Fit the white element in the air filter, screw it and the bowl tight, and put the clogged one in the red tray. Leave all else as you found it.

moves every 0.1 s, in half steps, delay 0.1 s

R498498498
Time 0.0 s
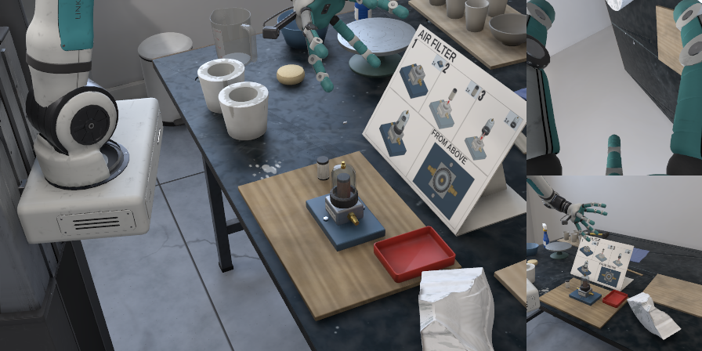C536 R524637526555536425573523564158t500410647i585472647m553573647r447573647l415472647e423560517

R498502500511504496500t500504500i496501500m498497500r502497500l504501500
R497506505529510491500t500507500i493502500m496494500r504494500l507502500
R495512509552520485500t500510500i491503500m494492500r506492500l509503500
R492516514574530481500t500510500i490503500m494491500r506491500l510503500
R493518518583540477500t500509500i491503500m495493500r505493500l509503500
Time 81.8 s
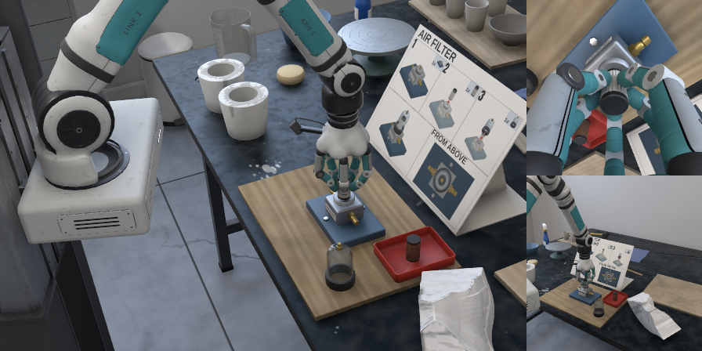C536 R518725547500600500599500515021t500482647i517494647m511515646r489515646l482494646e461580525

R500498498500584500500
R500498498500584500500
R498498498500586500500
R498498498500586500500
R498498498500584500500
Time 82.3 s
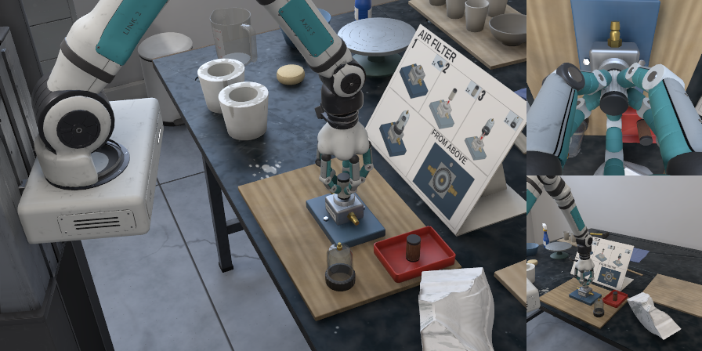C536 R518725547500600500580501440021t500482647i517494646m511515646r489515646l482494646e461580524

R498498498500584500500
R498498498500584500500
R498498498500578500500
R498498498500562500500
R498498498500546500500
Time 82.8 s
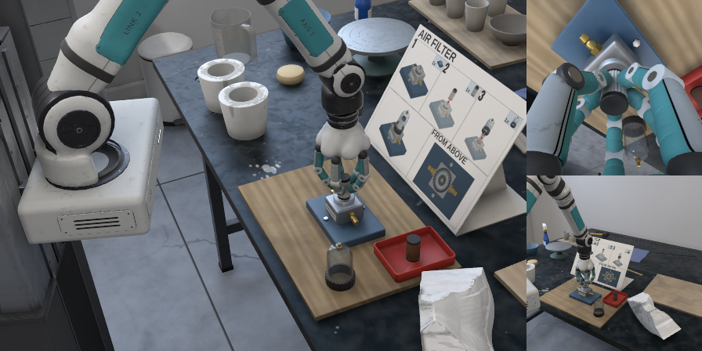C536 R518725547500600500517500402021t500482647i517494646m511515647r489515646l482495646e461580525

R500498498500540500500
R500498498500540500500t500515491i480508487m486483487r511482488l519504489
R500498498500540500500
R500498498500538500500
R498496498500538500500i480509487r510481488l519502489
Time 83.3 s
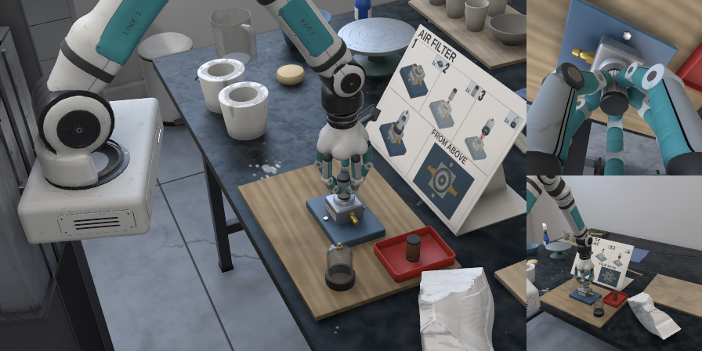C536 R518725547500600500479500402021t500482646i517493646m512514647r490516646l482496646e461580525

R500496498500540500500
R500498498500540500500i481512487m483485487r507480488l519499489
R498496498500534500500
R498496498500520500500i482515487m480488487r504478488l521495489
Ri483517487m479489487r503477488l521494489
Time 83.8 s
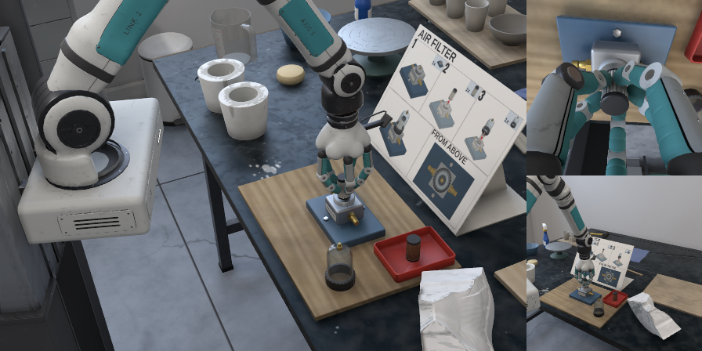C536 R518725547500600500450500414021t500482646i516490646m515512646r494518646l482499645e461580525

Ri483518487m478489487l521493489
Rm478490487r502476488l521492489
R500496498502504500500t500510495i487510492m487491492r504485492l514498493
R500496498502508500500t500502499i497503499m496498499r500496499l503500499
R500496498500510500500t500499500i501500500m501500500r500501500l499501500
R498498498500510500500i501500500m500501500r499500500
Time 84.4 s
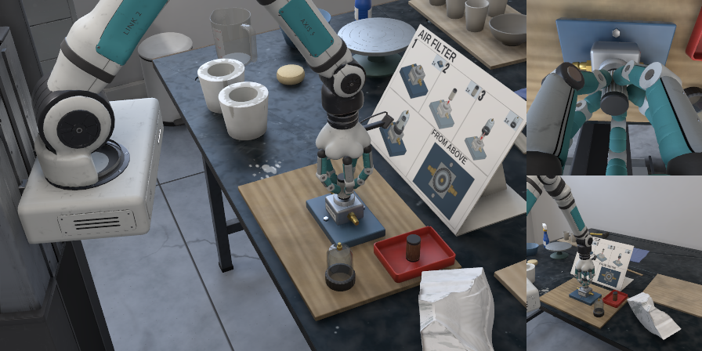C536 R518725547500600501447500415023t500481647i516490647m516512647r494519646l481498646e461580524

R498498498500508500500t500499499r499500499l500499499
R498498498500508500500i501500499m500501499l500499499
R498492498500506500500t500499499i501500499m500502499r498500499l499499499
R497476496t500496500i506499500m502506500r496503500l496497500
R497454492500490498500t500492501i509500500m502510500r491505500l492495501
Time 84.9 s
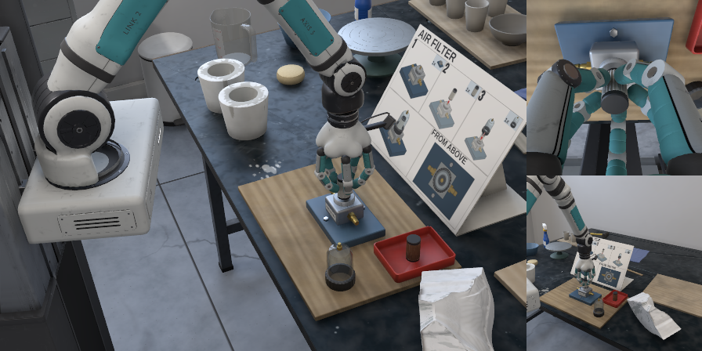C536 R518724547499600500441500419027t500479646i518489646m517514646r492520646l479498645e461580524

R495436481500458500500t500489501i512500501m503511501r490507501l489493502
R493432461500430500500t500488500i512499500m504511500r490508500l488494501
R491458428500420500500t500488500i512498501m505511501r492509501l488494501
R488486407500418500500t500488500i512497500m506511500r492509500l488495500
R486498397500418500500t500488500i512497500m507511500r492509500l488495500
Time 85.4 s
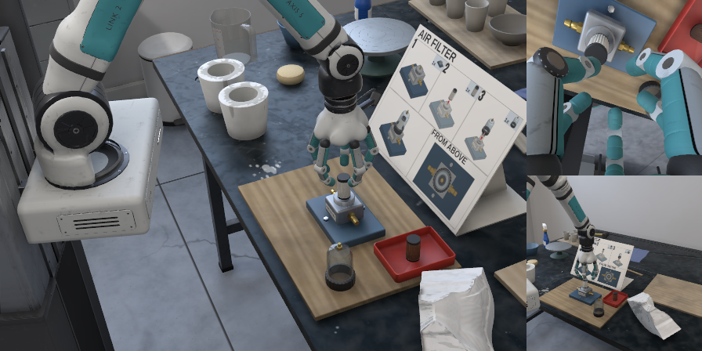C536 R516711536500600501489501401057t500463647i534488647m522529647r480530646l465489647e452572518

R484498397500418500500i510498500r494507500
R484498401498420500500t500495500
R485500405498420500500
R488512421500418500500r499501500
R491526439500416498500
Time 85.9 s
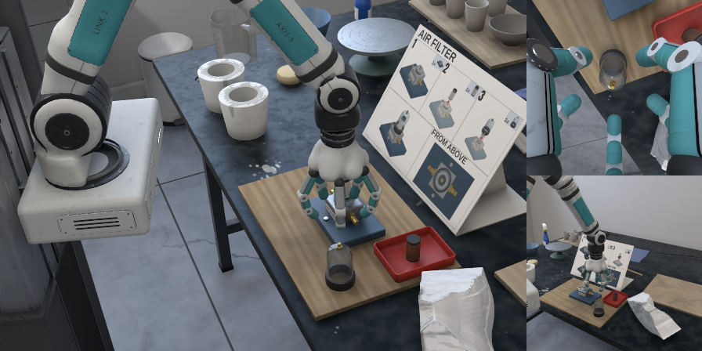C536 R513711509500600501561501420078t500453647i545486647m528538647r473538646l455485647e449569506

R494530465498414498500
R495528485498418500500
R497516494498446500500
R498506498
hold
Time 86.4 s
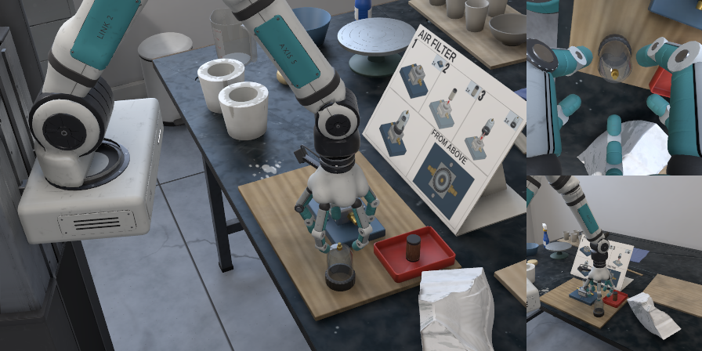C536 R512718503500600500596500473078t500453647i545486647m528538647r472538646l454485647e454572503

hold
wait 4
R500500498
hold
hold
R498498498
